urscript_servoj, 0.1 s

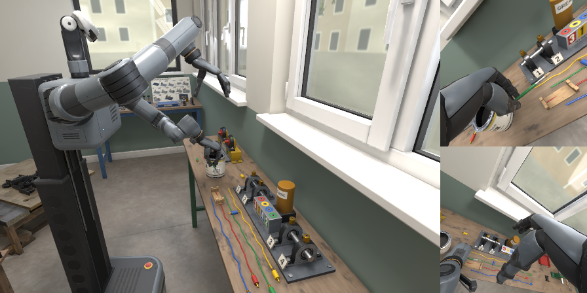R joints 95 55 -55 96 -106 94 -121, 542 -31 479, 0 0 -100, 100 0 0, 96, tips 17 -13 122, 29 106 123, 6 107 125, -18 107 121. L joints 35 33 -57 111 11 -94 79, 541 61 136, -2 3 -100, -97 -23 1, 2, tips 17 -36 124, 24 -55 125, 6 -54 125, -13 -42 59. Torso joints 722. Base. Camera 543 -993 651, 3 93 -38, 100 -4 -1
servoj([1.6630, 0.9615, -0.9612, 1.6759, -1.8414, 1.6476, -2.1115]) # right
rq_move(0) # right
set_thumb([0.017, -0.013, 0.122]) # right
set_index([0.029, 0.106, 0.123]) # right
set_middle([0.006, 0.107, 0.125]) # right
set_ring([-0.018, 0.107, 0.121]) # right
servoj([0.6035, 0.5700, -0.9916, 1.9438, 0.1862, -1.6378, 1.3763]) # left
rq_move(249) # left
set_thumb([0.017, -0.036, 0.124]) # left
set_index([0.024, -0.055, 0.125]) # left
set_middle([0.006, -0.054, 0.125]) # left
set_ring([-0.013, -0.042, 0.059]) # left
set_torso([0.722])
set_base([0.000, 0.000, 0.0000])

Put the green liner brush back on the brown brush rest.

servoj([0.6504, 0.4631, -1.0733, 1.7863, 0.1659, -1.5215, 1.3715]) # left
rq_move(255) # left
set_thumb([0.017, -0.043, 0.122]) # left
set_index([0.024, -0.052, 0.124]) # left
set_middle([0.006, -0.050, 0.123]) # left
set_base([0.000, 0.000, -0.0002])
